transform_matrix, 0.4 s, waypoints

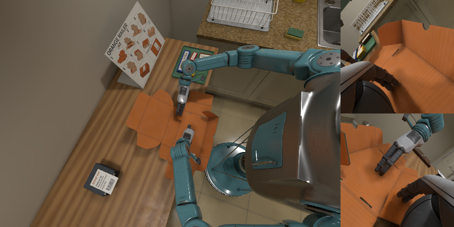R 509 -138 944, 3 12 -99, -1 99 12, 96, tips 16 -11 123, 21 105 125, 5 104 125. L 430 32 916, 8 -2 -100, 2 100 -2, 92, tips 15 7 125, 21 -100 125, 4 -101 125. Base. Camera 398 228 1762, 18 -34 -92, -94 -32 -7
right matrix: -0.999 -0.011 0.033 0.509 -0.007 0.993 0.117 -0.138 -0.034 0.117 -0.993 0.944; gripper: 0.096; thumb: 0.016 -0.011 0.123; index: 0.021 0.105 0.125; middle: 0.005 0.104 0.125
left matrix: -0.997 0.020 0.079 0.430 0.019 1.000 -0.018 0.032 -0.079 -0.016 -0.997 0.916; gripper: 0.092; thumb: 0.015 0.007 0.125; index: 0.021 -0.100 0.125; middle: 0.004 -0.101 0.125
base: 0.000 0.000 0.000

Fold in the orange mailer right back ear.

right matrix: -0.999 -0.011 0.032 0.516 -0.008 0.995 0.097 -0.132 -0.032 0.097 -0.995 0.931; thumb: 0.016 -0.012 0.123; index: 0.022 0.105 0.125; middle: 0.004 0.106 0.125
left matrix: -0.997 0.021 0.071 0.429 0.020 1.000 -0.013 0.033 -0.071 -0.012 -0.997 0.909; gripper: 0.077; thumb: 0.018 0.001 0.125; index: 0.021 -0.100 0.126; middle: 0.004 -0.102 0.126
